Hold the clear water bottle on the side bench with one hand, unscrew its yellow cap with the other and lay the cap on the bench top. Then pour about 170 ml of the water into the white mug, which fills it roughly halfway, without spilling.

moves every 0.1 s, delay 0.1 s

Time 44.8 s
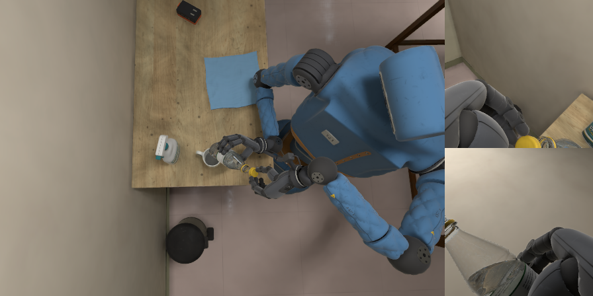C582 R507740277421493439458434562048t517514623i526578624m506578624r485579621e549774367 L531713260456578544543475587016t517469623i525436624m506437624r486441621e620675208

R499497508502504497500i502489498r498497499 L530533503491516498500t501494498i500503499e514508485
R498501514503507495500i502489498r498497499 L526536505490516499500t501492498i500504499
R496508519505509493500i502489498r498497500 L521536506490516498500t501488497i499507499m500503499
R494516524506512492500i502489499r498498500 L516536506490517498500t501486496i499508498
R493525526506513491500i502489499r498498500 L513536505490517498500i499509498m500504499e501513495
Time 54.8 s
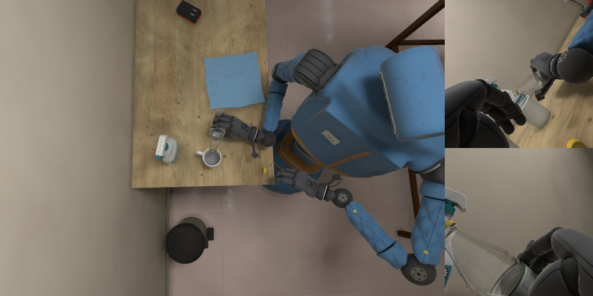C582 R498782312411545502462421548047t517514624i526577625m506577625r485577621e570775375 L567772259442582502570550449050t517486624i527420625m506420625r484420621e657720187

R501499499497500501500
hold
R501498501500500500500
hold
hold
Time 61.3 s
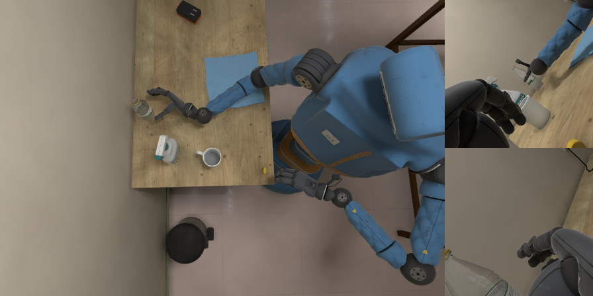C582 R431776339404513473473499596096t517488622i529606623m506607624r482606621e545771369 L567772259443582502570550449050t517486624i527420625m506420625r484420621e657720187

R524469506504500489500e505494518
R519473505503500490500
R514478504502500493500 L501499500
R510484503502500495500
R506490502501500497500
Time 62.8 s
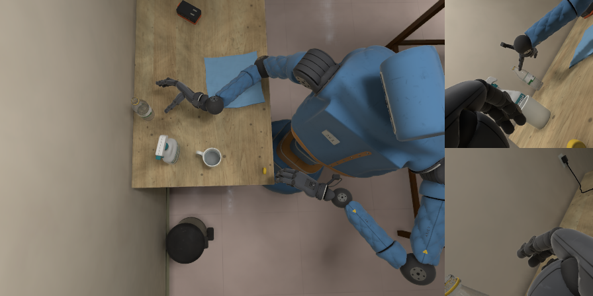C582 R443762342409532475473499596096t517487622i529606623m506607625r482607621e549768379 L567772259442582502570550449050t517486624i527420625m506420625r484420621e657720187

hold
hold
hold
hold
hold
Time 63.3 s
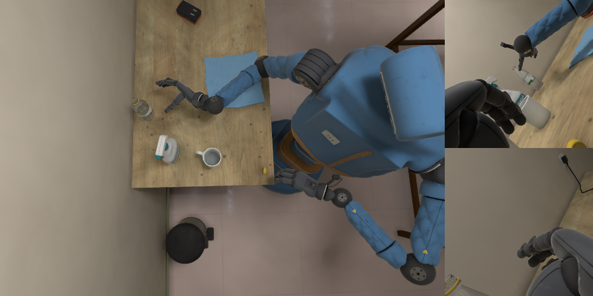C582 R443762342409532475473499596096t517487622i529606623m506607625r482607621e549768379 L567772259442582502570550449050t517486624i527420625m506420625r484420621e657720187

hold
hold
hold
hold
hold
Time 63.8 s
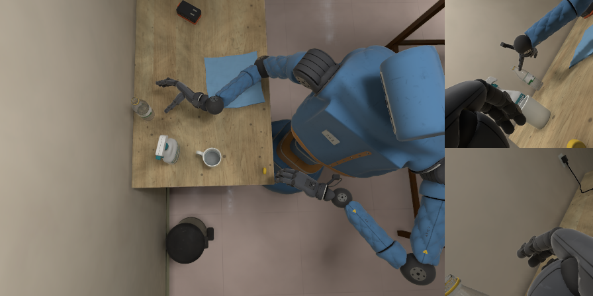C582 R443762342409532475473499596096t517487622i529606623m506607625r482607621e549768379 L567772259442582502570550449050t517486624i527420625m506420625r484420621e657720187

hold
hold
hold
hold
hold
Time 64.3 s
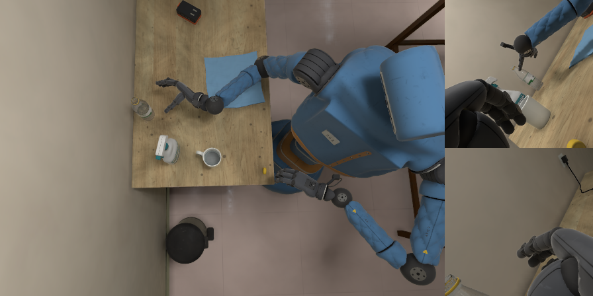C582 R443762342409532475473499596096t517487622i529606623m506607625r482607621e549768379 L567772259442582502570550449050t517486624i527420625m506420625r484420621e657720187

hold
hold
hold
hold
hold
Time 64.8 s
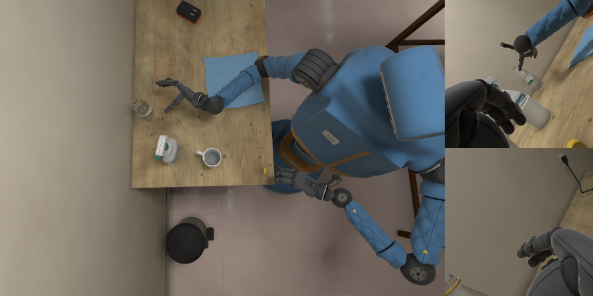C582 R443762342409532475473499596096t517487622i529606623m506607625r482607621e549768379 L567772259442582502570550449050t517486624i527420625m506420625r484420621e657720187

hold
hold
hold
hold
hold
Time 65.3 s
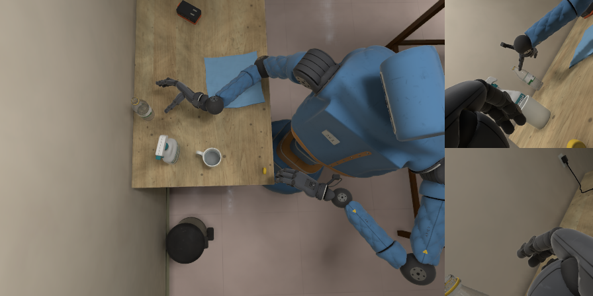C582 R443762342409532475473499596096t517487622i529606623m506607625r482607621e549768379 L567772259442582502570550449050t517486624i527420625m506420625r484420621e657720187

hold
hold
hold
hold
hold
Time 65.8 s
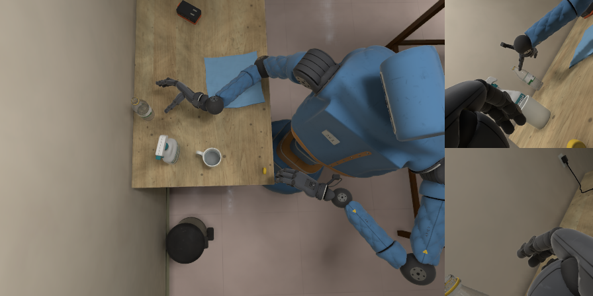C582 R443762342409532475473499596096t517487622i529606623m506607625r482607621e549768379 L567772259442582502570550449050t517486624i527420625m506420625r484420621e657720187

hold
hold
hold
hold
hold
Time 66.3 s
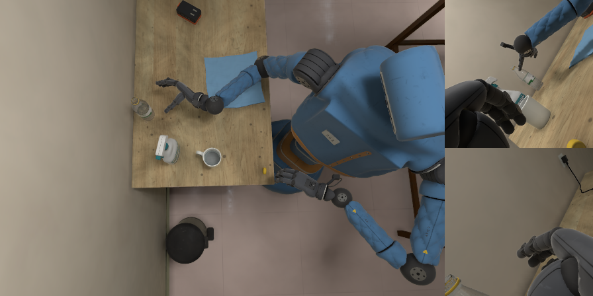C582 R443762342409532475473499596096t517487622i529606623m506607625r482607621e549768379 L567772259442582502570550449050t517486624i527420625m506420625r484420621e657720187

hold
hold
hold
hold
hold
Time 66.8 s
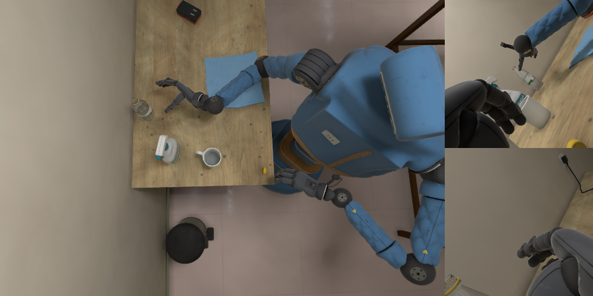C582 R443762342409532475473499596096t517487622i529606623m506607625r482607621e549768379 L567772259442582502570550449050t517486624i527420625m506420625r484420621e657720187

hold
hold
hold
hold
hold
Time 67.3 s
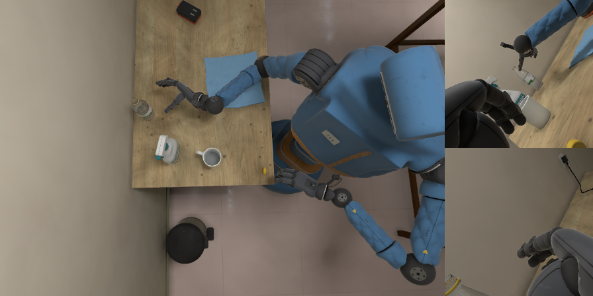C582 R443762342409532475473499596096t517487622i529606623m506607625r482607621e549768379 L567772259442582502570550449050t517486624i527420625m506420625r484420621e657720187

hold
hold
hold
hold
hold
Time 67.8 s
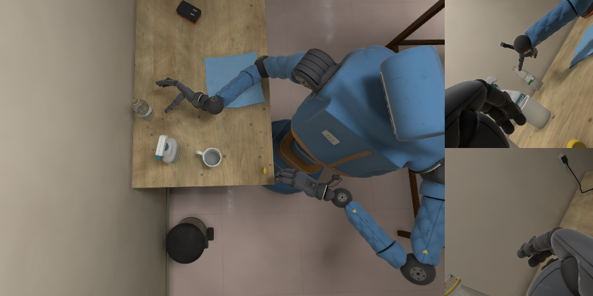C582 R443762342409532475473499596096t517487622i529606623m506607625r482607621e549768379 L567772259442582502570550449050t517486624i527420625m506420625r484420621e657720187

L498504504
L494510509
L489517514
L486523518e478522513
L483527522e475526517
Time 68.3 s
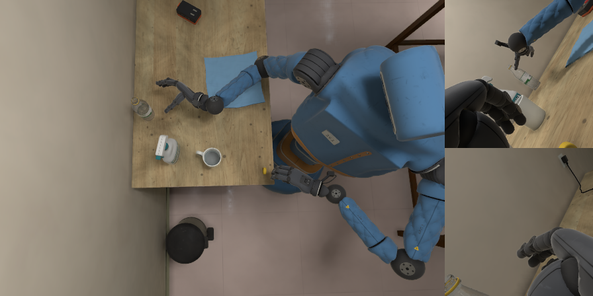C582 R443762342409532475473499596096t517487622i529606623m506607625r482607621e549768379 L563778263443582502570550449050t517486624i527420625m506420625r484420621e653725189

L481529523e475528521
L481523519
L483515513
L486507506
L487501501
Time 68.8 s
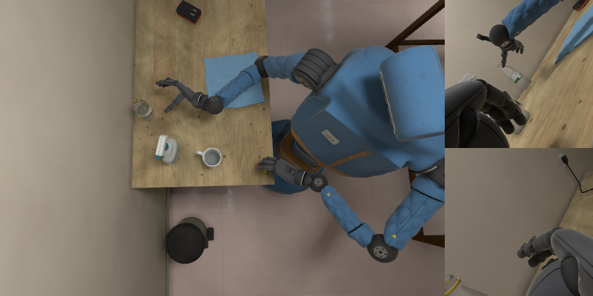C582 R443762342409532475473499596096t517487622i529606623m506607625r482607621e549769379 L552790273443582502570550449050t517486624i527420625m506420625r484420621e641737199

L488499499
L490498500
L491498500
L490498499
L491499499
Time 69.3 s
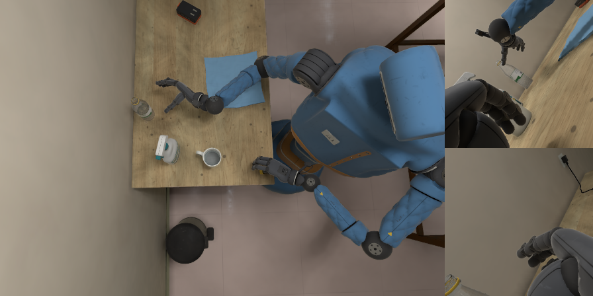C582 R443762342409532475473499596096t517487622i529606623m506607625r482607621e549769379 L546790273443582502570550449050t517486624i527420625m506420625r484420621e636737201

L493499500
L496498500
hold
hold
L502499500
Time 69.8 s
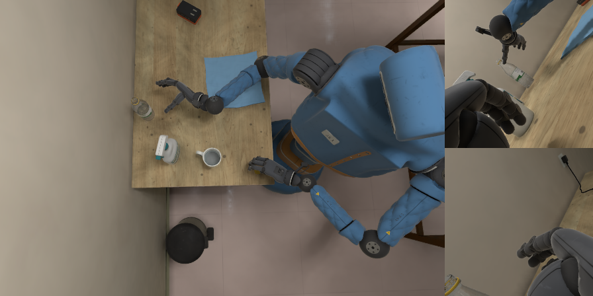C582 R443762342409532475473499596096t517487622i529606623m506607625r482607621e549769379 L542790273443582502570550449050t517486624i527420625m506420625r484420621e634737202

hold
hold
L502499500
hold
L502499500
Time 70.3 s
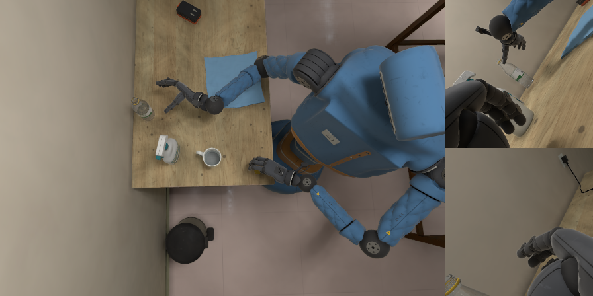C582 R443762342409532475473499596096t517487622i529606623m506607625r482607621e549769379 L543790273442582502570550449050t517486624i527420625m506420625r484420621e634737202

hold
hold
hold
hold
hold
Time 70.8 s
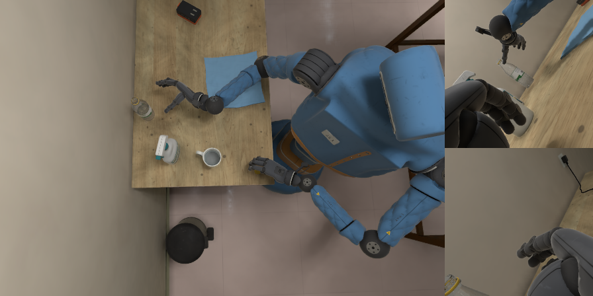C582 R443762342409532475473499596096t517487622i529606623m506607625r482607621e549769379 L543790273442582502570550449050t517486624i527420625m506420625r484420621e634737202

L504492500t500504500i500497500m500497500r500497500
L507483500t500502500i500499500m500499500r500498500e497485493
L511472501t500506500i501494500m500494500r499494500e497476489
L515465501t500502500i500498500m500498500r500498500e500473488
L519463501t500507500i501493500m500493500r499493500e503471487
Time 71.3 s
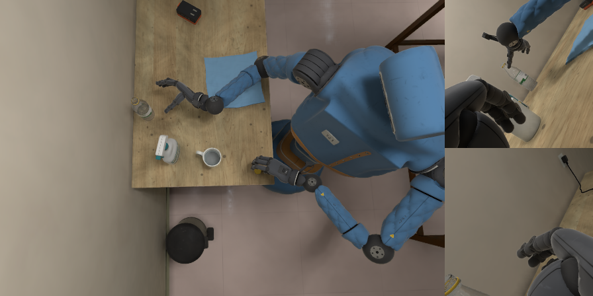C582 R443762342409532475473499596096t517487622i529606623m506607625r482607621e549769379 L546782273442582502570550449057t517490624i527416625m506416625r484416621e634731199

L521466501t500503500i500498500m500497500r500498500
L517474502t500508500i501493500m500492500r499493500
L510484501m500495500
L504492500
L502497500
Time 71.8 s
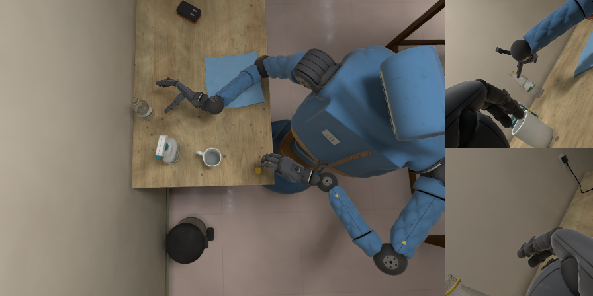C582 R443762342409532475473499596096t517487622i529606623m506607625r482607621e549769379 L553769273443582502570550449073t517498624i528409625m506408625r483409621e636720194

hold
hold
hold
hold
hold
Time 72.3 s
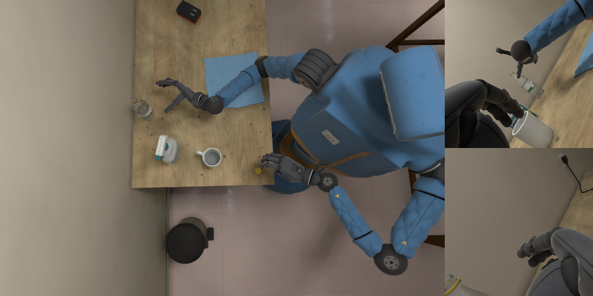C582 R443762342409532475473499596096t517487622i529606623m506607625r482607621e549769379 L553769273443582502570550449075t516499624i528408625m506408625r483408621e636720194

hold
hold
hold
hold
hold
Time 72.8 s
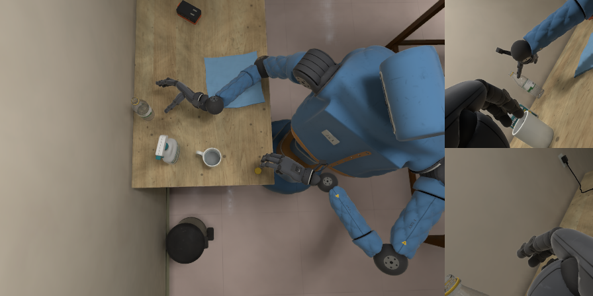C582 R443762342409532475473499596096t517487622i529606623m506607625r482607621e549769379 L553769273443582502570550449075t516499624i528408625m506408625r483408621e636720194

hold
hold
hold
hold
hold
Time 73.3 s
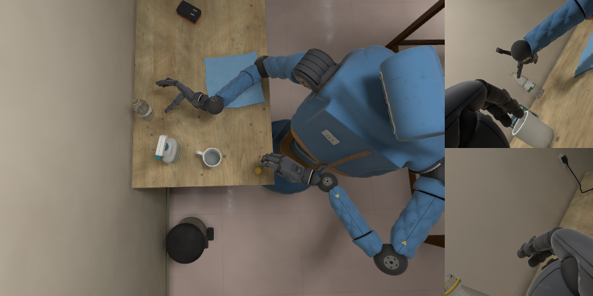C582 R443762342409532475473499596096t517487622i529606623m506607625r482607621e549769379 L553769273443582502570550449075t516499624i528408625m506408625r483408621e636720194

hold
hold
hold
hold
hold
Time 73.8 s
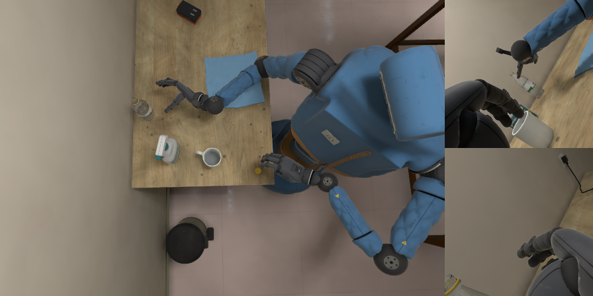C582 R443762342409532475473499596096t517487622i529606623m506607625r482607621e549769379 L553769273443582502570550449075t516499624i528408625m506408625r483408621e636720194

hold
hold
hold
hold
hold
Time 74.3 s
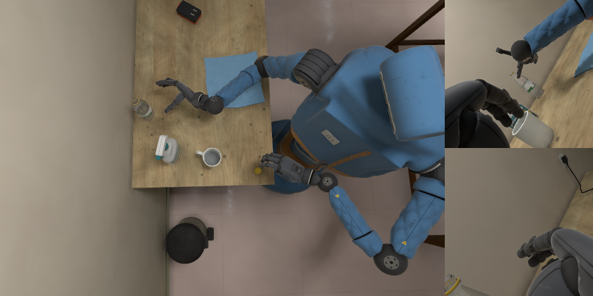C582 R443762342409532475473499596096t517487622i529606623m506607625r482607621e549769379 L553769273443582502570550449075t516499624i528408625m506408625r483408621e636720194

done
